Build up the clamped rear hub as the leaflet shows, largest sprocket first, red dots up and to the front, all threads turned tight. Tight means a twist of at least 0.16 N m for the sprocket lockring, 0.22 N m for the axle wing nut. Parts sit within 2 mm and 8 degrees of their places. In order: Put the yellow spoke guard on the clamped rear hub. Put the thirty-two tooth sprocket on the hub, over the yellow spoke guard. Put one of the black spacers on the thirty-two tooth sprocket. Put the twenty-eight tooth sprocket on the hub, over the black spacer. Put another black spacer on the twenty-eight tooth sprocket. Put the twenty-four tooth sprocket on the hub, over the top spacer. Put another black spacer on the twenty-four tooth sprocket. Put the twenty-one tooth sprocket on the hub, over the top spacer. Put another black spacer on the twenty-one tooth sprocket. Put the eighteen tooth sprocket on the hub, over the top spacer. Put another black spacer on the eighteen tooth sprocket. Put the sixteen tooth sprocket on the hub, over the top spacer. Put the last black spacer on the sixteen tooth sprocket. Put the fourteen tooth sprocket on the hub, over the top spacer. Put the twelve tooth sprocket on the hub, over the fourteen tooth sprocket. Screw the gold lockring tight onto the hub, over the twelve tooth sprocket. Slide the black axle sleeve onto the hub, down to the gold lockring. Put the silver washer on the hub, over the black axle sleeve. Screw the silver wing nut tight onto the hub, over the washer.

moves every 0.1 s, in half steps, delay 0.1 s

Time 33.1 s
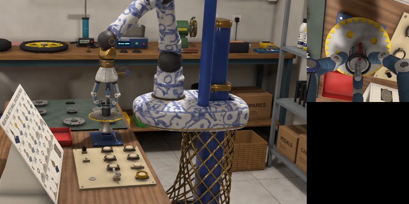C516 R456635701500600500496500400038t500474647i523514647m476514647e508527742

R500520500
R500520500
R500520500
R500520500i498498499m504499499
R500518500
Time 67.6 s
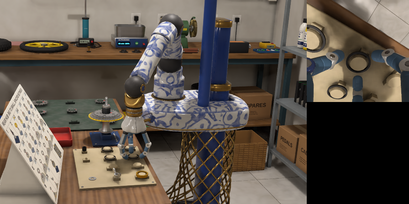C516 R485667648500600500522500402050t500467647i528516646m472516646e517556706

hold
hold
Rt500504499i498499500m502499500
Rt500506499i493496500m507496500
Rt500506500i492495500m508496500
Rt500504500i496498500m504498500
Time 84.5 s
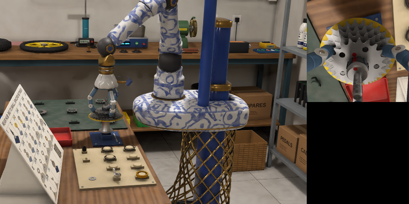C516 R456641700500600501447501416084t500450647i543525647m456525647e512531734

Rt500498500i501501500m499501500
Rt500498500i502501500m498501500
Rt500496500i504502500m497502500
Rt500494500i505503500m495503500
hold
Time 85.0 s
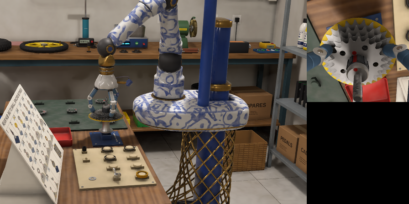C516 R456641700500600501447501415092t500445647i547527647m453527647e512531734

hold
hold
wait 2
R500474500t500507500i496498500m505498500
R500448500500502500500t500513500i491495500m510495500e515486524
R500430502500504500500i491494500m510494500e518482533
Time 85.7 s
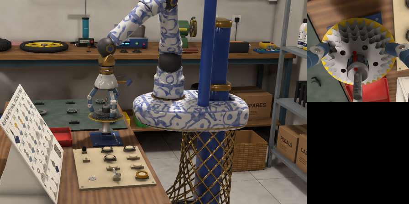C516 R456638700500600501446501416092t500446647i547527647m453527647e513529736

R500426498500506500500t500509500i490494500m510494500e515482534
R502436488500506500500t500510500i490494500m510494500
R506452471500506500500t500511500i489494500m511494500
R509478447500506500500t500503499i496498499m504498499
R512502427500508500500t500502500i498499500m502499500
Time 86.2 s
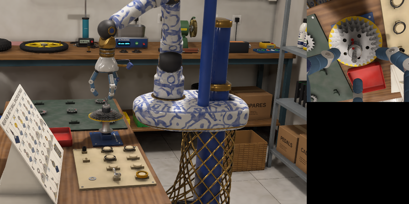C516 R456623698500600500443500418060t500462647i533519647m467519647e516527741

R515526411500510500500t500502500i498499500m502499500
R515544405500510500500t500504499i495497499m504498499
R515560407498510500500t500502500i498499500m502499500e501556419
R514570413498510500500t500502499i497498499m503498499
R514574417498508500500t500502500
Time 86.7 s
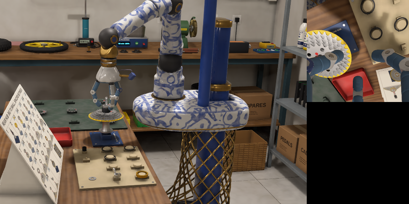C516 R460632673500600501435501424051t500466646i529516646m471517646e516540720

R511578419498508500500t500501500m501499500
R511580421496510499500t500500501i501501501m499501501
R513578423496510499500
R512570429496508499500
R509560439498508502500
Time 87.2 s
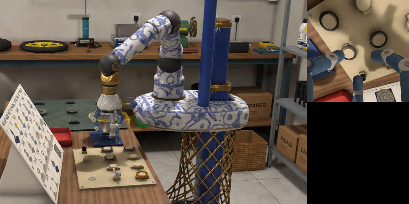C516 R463652652500600501429501429050t500467647i528516647m472517647e513558705

R506546454
R504530470496504499500
R502514486496502499500
R501504496
hold
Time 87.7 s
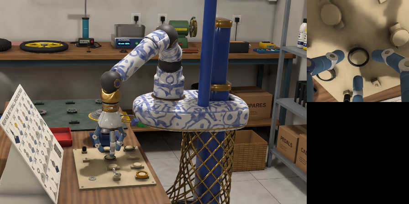C516 R464661643500600500426501432050t500467647i529517647m472517647e512566701

hold
R498510500e505508495
R498518502
R498522502
R498516502
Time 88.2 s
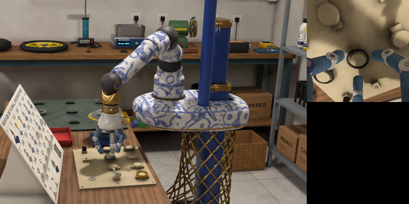C516 R464664643500600500426500432050t500467647i529517647m472517647e512567700

R500516500
R500514500
R500508500
hold
hold
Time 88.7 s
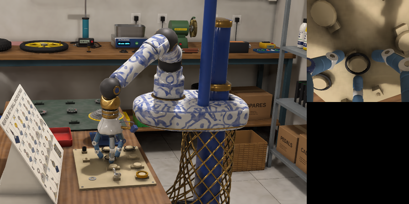C516 R464667643500600500426500432050t500467647i529517647m472517647e512569699

Rt500503500i497498500m503498500
Rt500506500i495497500m505497500
Ri495497500
Rt500506500i495497500m505497500
Rt500502499i498499499m502499499
Rt500502499i497498499m503498499
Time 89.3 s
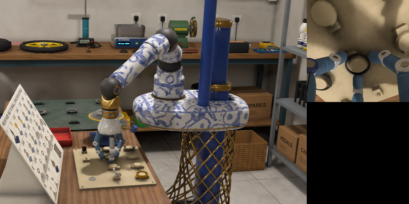C516 R464667643500600500426500432039t500473647i524514647m476514647e512569699

hold
R500492500m503499499
R500484500i498499499
R500478502
R499470508500498500500
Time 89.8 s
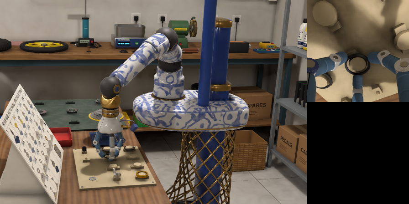C516 R464665643500600500427500432039t500473647i523513647m476514647e512567700

R497456520500496500500
R495442536500494500500
R490432553502492500500
R489426567502490500500e514434544
R487424577502490500500e515432553
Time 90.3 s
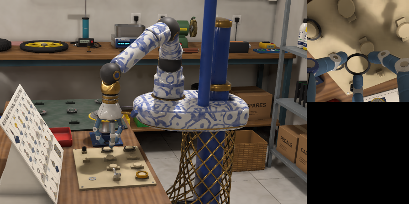C516 R463651652500600500430500429039t500473647i523513647m476514647e514553708

R489424579502490500500e512432558
R487426579502492500500e507436562
R487426581502492500500e505438563
R488430583502490498500e505444567
R487436589502490498500e502448571
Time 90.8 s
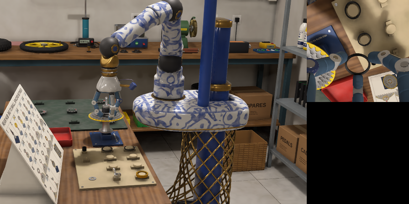C516 R460632673500600499436499423039t500473647i523513647m476514647e517536725

R485448593502490500500e500454571
R483462593502490500500
R486480585502492500500
R488496569504494501500
R491518547504494501500
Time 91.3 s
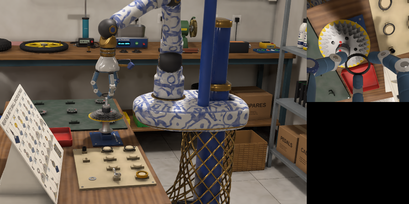C516 R457622695500600499443499418039t500473647i523513647m476514647e516526742

R494538527
R498542512502496500500
R500536502500496500500
R500520500
R498508500
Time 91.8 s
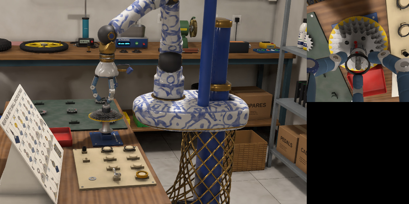C516 R456631700500600500447500415039t500473647i523513647m476514647e514527740

hold
hold
R502506500
R502512500
R500514498
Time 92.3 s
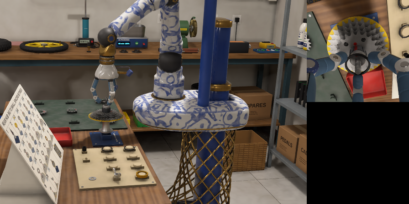C516 R456632700500600500447500415039t500473647i523513647m476514647e514528739

R500512498
R500512500
R500514502
R500518500
R500520500
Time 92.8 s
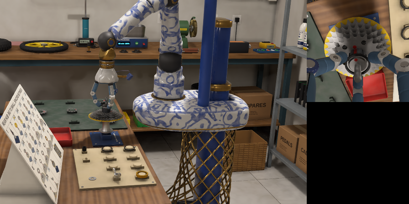C516 R456636700500600500447500415039t500473647i523513647m476514647e513529737

R500520500e500510484
R500518500i499499499m502498499
R500512500t500501500i499500500m501499500
Rt500499500i501500500m500501500
Rt500498500i501501500m499501500
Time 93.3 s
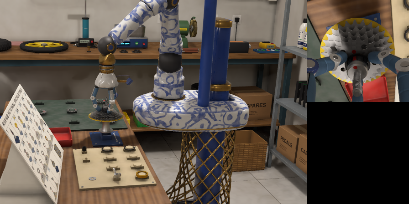C516 R456640700500600500447500415039t500472647i524514647m476514647e513530734

Rt500497500i502501500m498502500
Rt500497500i502502500m497502500
Rt500496500i504503500m496502500
hold
hold
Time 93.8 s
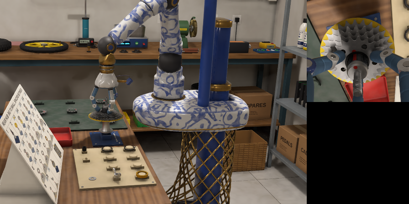C516 R456640700500600500447500415049t500467647i528516647m472516647e513530734

Rt500499500
Ri501500500
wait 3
R500478500t500495500i505503500m495503500
R500454500500498500500t500489500i509506500m490506500
R502436502500496500500t500485500i513508500m486508500
R502434502500496500500t500488500i511506500
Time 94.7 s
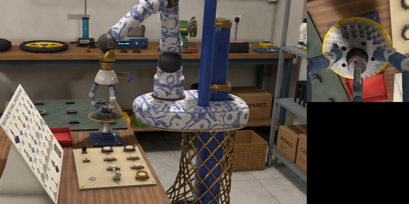C516 R456634700500600500447500415065t500459647i535520647m465520647e514528739

R499440508500496500500
R497452518500496500500
R499476538502494498500
R498504556502494498500
R496530572500494500500
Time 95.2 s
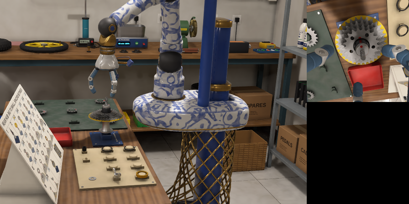C516 R456623706500600500451500413084t500450647i543525647m457525647e515523750

R495548580500494500500e495492523
R497562578502492500500
R498572574502492500500
R498576574500492500500
R496578574500492500500
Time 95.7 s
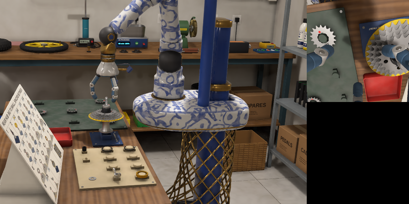C516 R455638726500600500457500410084t500450647i543525647m457525647e511523752

R496576570502492502500
R496574568502492502500
R497566562500494500500
R497554552500494500500
R499540538
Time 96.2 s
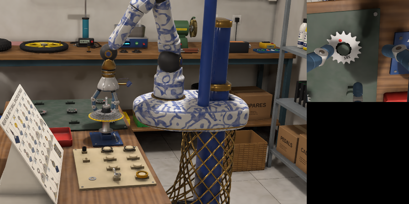C516 R455657744501600500463500407084t500450647i543525647m457525647e499527746

R500526528
R500512514
R499504504
R500500500500498500500
hold
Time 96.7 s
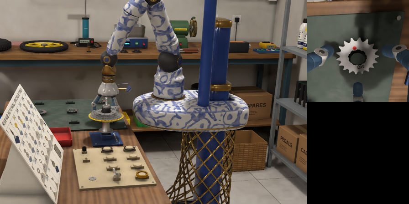C516 R454662749500600500465500406084t500450647i543525647m457525647e495529746

R500500500
R500502500
R500510500
R502518502502502500500
R502520502
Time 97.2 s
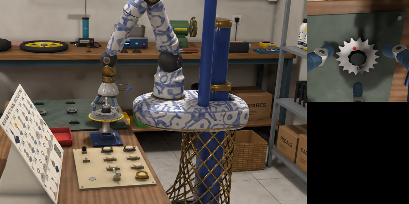C516 R454663749500600500466500406084t500450647i543525647m457525647e494530745

R500518500
R500516500
R498512500e489508492
R500506500e495504493
Re498502498
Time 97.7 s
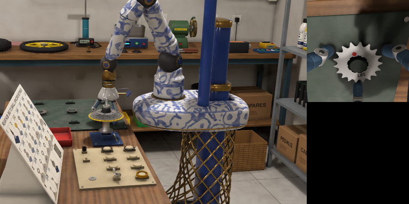C516 R454667749500600501465501406084t500450647i543525647m457525647e490532743

hold
R500500500
Rt500503500i497499500m502499500
Rt500505500i496498500m504498500
Rt500505500i496498500
Rt500505500i496497500m504497500
Rt500501500i499499500m501499500
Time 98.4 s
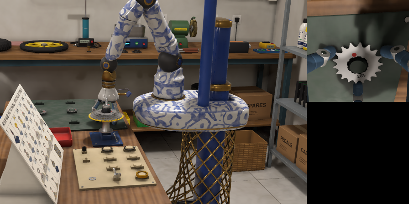C516 R455667749500600501465501406076t500455647i540523647m460523647e490532743

Rt500502500i497498500m503498500
Rt500503500i497498500m503498500
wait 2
R500492500t500502499
R500484500
R500474498i497499499m503499499
R501464494
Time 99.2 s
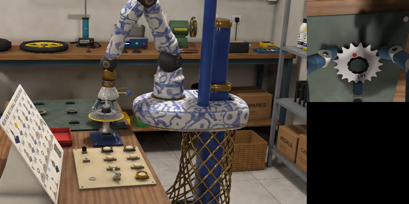C516 R455665749500600501465501406072t500457646i538522647m462522647e493530744

R501448480500504500500
R501434466500506500500
R501420448500508500500
R503414436500508500500e562478531
R504410430500508500500e552482534
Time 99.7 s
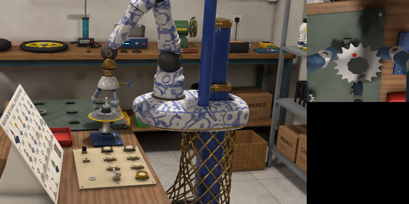C516 R455649740500600500461500408072t500457646i538522646m462522646e508524751

R502410428500508500500
R502414426500508498500
R503420420500510498500
R503434409500510500500
R503450404500508500500
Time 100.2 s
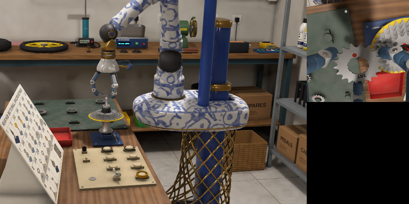C516 R455629723500600500454500411072t500457646i538522646m462522646e514521756

R505472408498506498500
R505494424498506498500
R501518448498506500500e506520446
R500538470
R500544486498504500500
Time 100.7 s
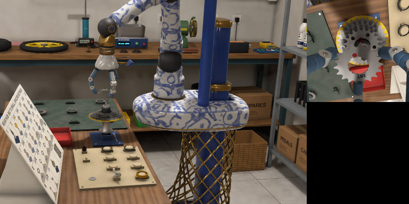C516 R456625701500600501448501415072t500457646i538522646m462522646e516527741

R498538498
R500524500
hold
hold
hold
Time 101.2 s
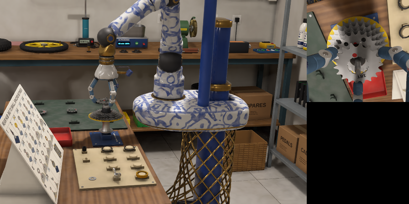C516 R456631700500600500447500415072t500457646i538522646m462522646e515528738

R500506500
R500512500500500502500
R500514500
R502512502
R502512502500502500500
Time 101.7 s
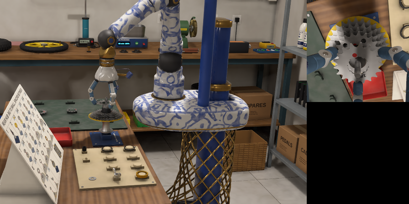C516 R456634700499600500447500415072t500457646i538522646m462522646e515529737

R500514500
R500516500
R500516500
R500518500
R500518500i498498500m502498500
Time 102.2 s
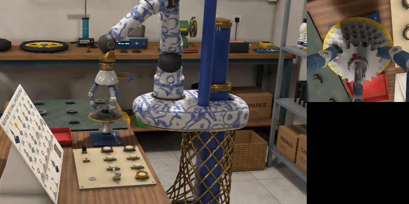C516 R456639700499600500446500416072t500457646i538522646m462522646e514530735

R500512500t500501500i499499500m501499500
Rt500499500i501500500m499500500
Rt500498500i501501500m499501500
Rt500498500i502501500m498501500
Rt500497500i502502500m498502500
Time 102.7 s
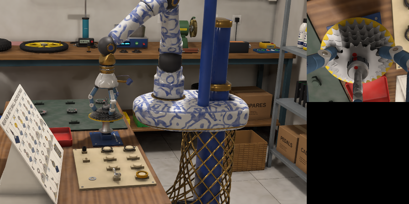C516 R456640700499600500446500416075t500455646i539523646m461523646e514530734

Rt500494500i505503500m495503500
hold
hold
hold
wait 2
R500474500t500506500i495497500m505497500
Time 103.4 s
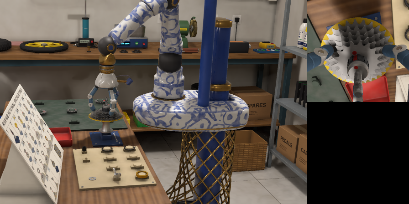C516 R456640700499600500446500416086t500449646i544525646m456526646e514530734

R500448502500502500500t500512500i490494500m510494500
R500434502500504500500t500512500i490494500m510494500e516484532
R500434500500506500500t500512500i490494500m510494500e514486528
R507442491500506500500t500502500i497498500m503498500
R515456482500508500500t500502500i497498500m503498500
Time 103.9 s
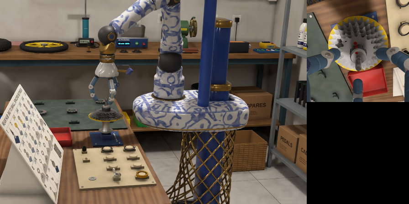C516 R456626700499600500443499418059t500464647i533519647m467519646e517526742

R527486463502508498500t500503500i497498500m503498500
R540516447502508498500t500503500
R547546438500508498500t500502500
R549566436498510500500
R547580438498512500500t500502500i498499500m502499500
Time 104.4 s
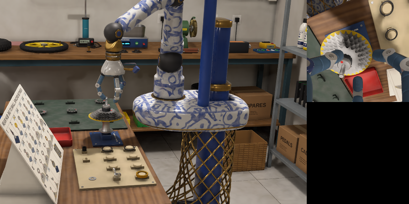C516 R464627690500600501438500421052t500466646i530517646m470517646e520528737

R545586442500512500500t500501500i499500500m501500500e522544432
R542588445498512500500t500502500i497499500m503499500e519548434
R542588447498512500500t500499500i500500501m500500501
R537580453498510500500t500499500i501500500m499500500
R532568458498508500500t500499500i501500500m499500500
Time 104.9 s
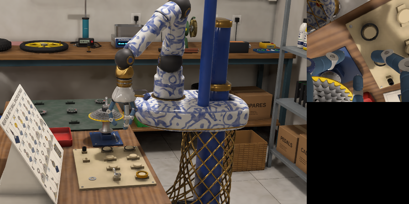C516 R476651674499600501429500429049t500467646i528516647m472516647e525543717

R525550469496506499500
R517534480
R507518491498502500500
hold
hold
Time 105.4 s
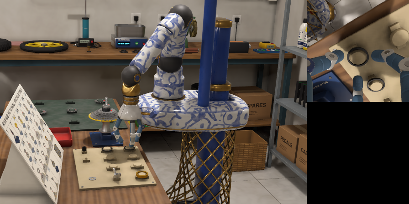C516 R481661668500600500426500432050t500467646i528516647m472516647e526548713

hold
R500508500
R500518502
R498520502
R498518502
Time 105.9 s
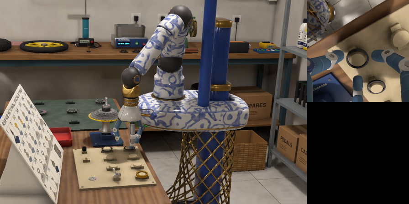C516 R480663668500600500426500432050t500467646i528516647m472516647e525549711

R500516500
R502514500
hold
hold
hold
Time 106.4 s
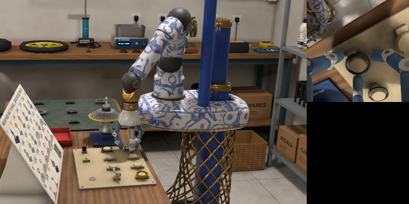C516 R480667668500600500426500432050t500467646i528516647m472516647e525550710

R500500500t500505500i495498500m504498500
Rt500510500
Rt500505500i495497500m504498500
Rt500502500i496497500m504497500
Rt500499500i496497500m505497500
Rt500504499i497499499m503499499
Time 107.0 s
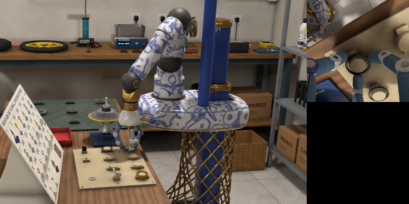C516 R480667668500600500426500432039t500472647i523513647m475514647e525550710

R500496500i498499499
R500490500
R500480502t500503499e507494507
R498472502500498500500e507490509
R495458505500496500500e503480519
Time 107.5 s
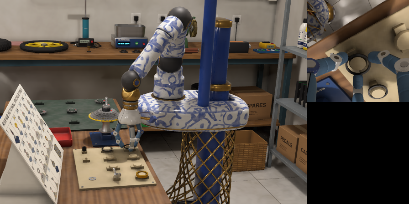C516 R480664668500600500427500432038t500474647i524513647m476514647e526548712

R490442513500494500500e500468528
R485422522500492500500e500458540
R480406527500490500500e497452550
R475400533502490500500e494452556
R470398538502490500500e492454557
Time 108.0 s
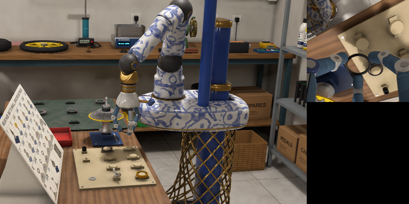C516 R477645672500600499431499427038t500474646i524514647m476514647e525537723

R463404545502490500500e488460559
R456414554502488500500e482464558
R448432565502488500500e478468555
R443454575502488500500e475474547
R443476575502490500500
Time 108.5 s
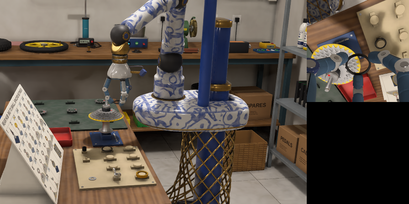C516 R466624686500600499439499421038t500474646i524514647m476514647e520528739

R448492567502492500500i497499499m502497499
R461510551502494500500
R473530533502494500500
R486542516502494500500
R495542505500494502500
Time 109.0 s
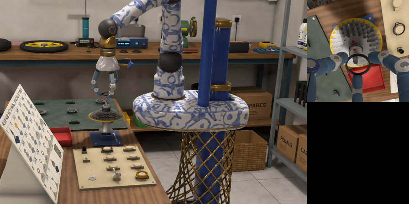C516 R456626700501600500445500417038t500474646i523514647m475513647e516527741

R500530502
Rm503499499
R500502500500500500500
hold
hold
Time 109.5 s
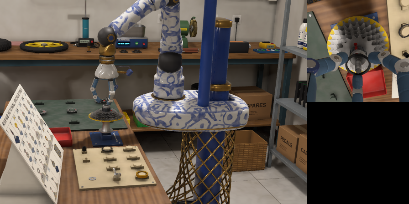C516 R456631701500600500447500415038t500474646i523514647m475514647e515528739

R500504500
R502510498
R502514498
R502512500
R500512500
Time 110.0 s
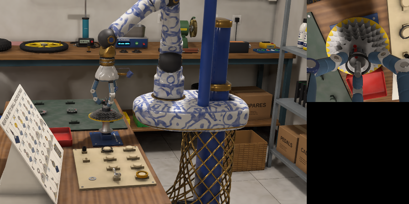C516 R456633700500600500447500415038t500474646i523514647m475514647e515528738

R500512500
R500514500
R500516500i498497499m503499499
R500518500
R498516500t500501500i498498499m502500499e500508486
